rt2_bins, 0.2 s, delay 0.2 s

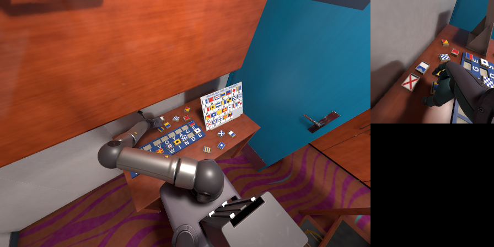R 657 41 71, 41 11 -90, 17 -98 -4, 47, tips 15 5 125, 15 89 125, 6 44 74, -10 40 66, -21 39 60. Base. Camera 7 122 902, 52 -29 -81, -48 -88 0

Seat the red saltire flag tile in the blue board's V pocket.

0 129 128 128 128 128 128 132 128 128 128 128 128 128 128 128 128 128 128 128 128 128 128 128 128 128
